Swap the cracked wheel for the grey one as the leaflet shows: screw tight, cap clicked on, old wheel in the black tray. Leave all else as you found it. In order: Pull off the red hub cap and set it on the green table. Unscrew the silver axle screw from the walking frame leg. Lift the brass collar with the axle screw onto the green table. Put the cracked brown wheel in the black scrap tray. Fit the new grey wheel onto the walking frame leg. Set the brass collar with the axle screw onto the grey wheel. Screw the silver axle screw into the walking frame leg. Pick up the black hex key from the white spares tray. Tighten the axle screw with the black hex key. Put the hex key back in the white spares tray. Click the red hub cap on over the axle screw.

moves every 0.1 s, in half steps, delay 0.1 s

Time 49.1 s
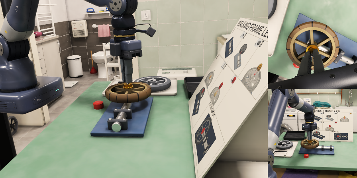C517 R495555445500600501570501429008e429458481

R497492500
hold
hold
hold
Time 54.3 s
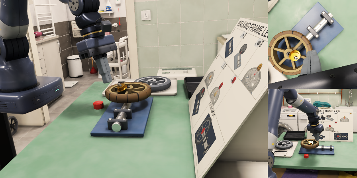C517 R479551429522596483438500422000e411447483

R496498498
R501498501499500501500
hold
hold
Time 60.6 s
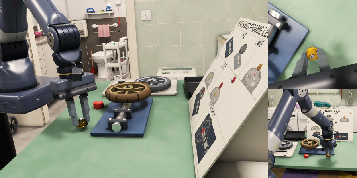C517 R462576413509599490425500434025e417459465

R499514501
hold
hold
R500498500
hold
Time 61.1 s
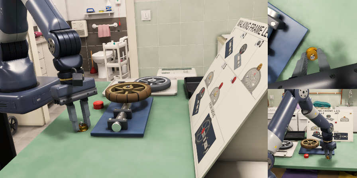C517 R462577413509599490425500434025e417460464

hold
hold
R499500501500500500519
hold
hold
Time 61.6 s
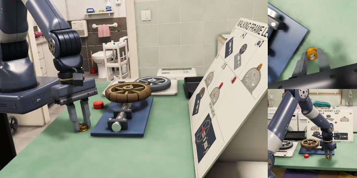C517 R462577413509599490425500434029e417460464

hold
R499498501
R499484501
R499462501
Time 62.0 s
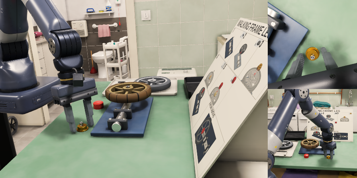C517 R462577413509599490425500434044e417459465

R499436501
R499412501500500500516
R507402507499498499500
R518404522499494496500
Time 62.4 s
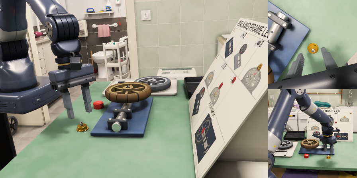C517 R462562414510599490425500434050e411452472

R534430542496478490500
R551460561489458483500
R562484576488448478500
R569494586488446475500
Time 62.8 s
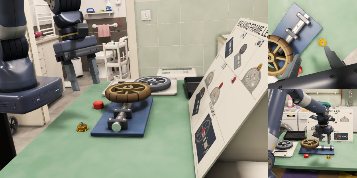C517 R471549424521597487441502419060e407446482

R570500585490450477500
R565502579488454478500
R551500564491462481500
R534498545495472488500
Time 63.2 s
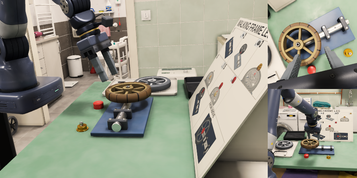C517 R486549442540591490474501403060e408445488

R517500525499484493500
hold
R500500500
hold
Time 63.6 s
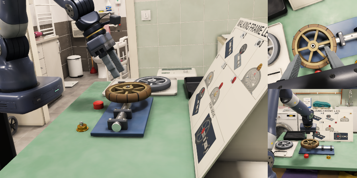C517 R489549446545589493484500401060e408445489

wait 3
R499498499
hold
hold
R506516497499500499490
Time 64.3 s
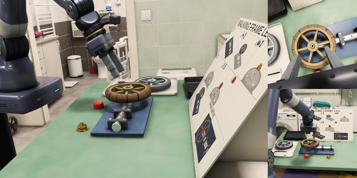C517 R489549446545589493484500401060e408445489

R514532495
R520540495
R520540495
R517536498
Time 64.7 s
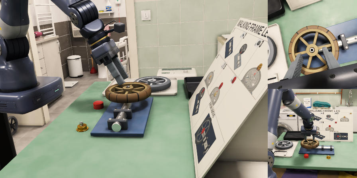C517 R493557445545589493484500401050e414448485

R513528499
R507514499
hold
hold
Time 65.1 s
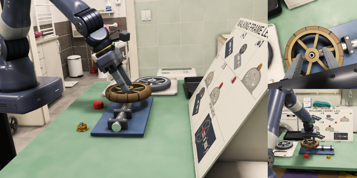C517 R495561445545589493484500401050e418450483

hold
R497498503
R497498503500500500460
R497498503500500500460
R497500500500500500460
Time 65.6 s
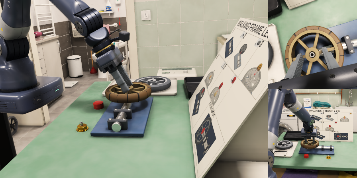C517 R495560445545589493484500401038e417450483

R497500500500500500461
hold
hold
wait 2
R499482499
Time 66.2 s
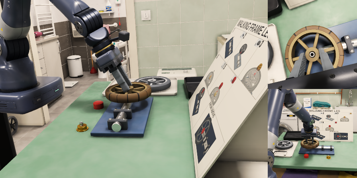C517 R495560445545589493484500401033e417450483

R499466499
R500456500
R501456501
R511464512
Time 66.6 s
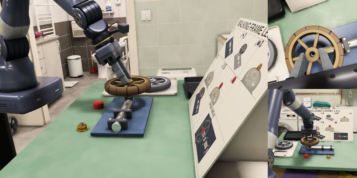C517 R495553445545589493484500401033e414448486

R525472524
R545486543
R563494562
R575498567
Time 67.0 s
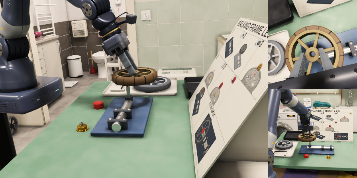C517 R505549454545589493484500401033e417448490

R581496567
R587498561500500500500
R590498556
R593498547
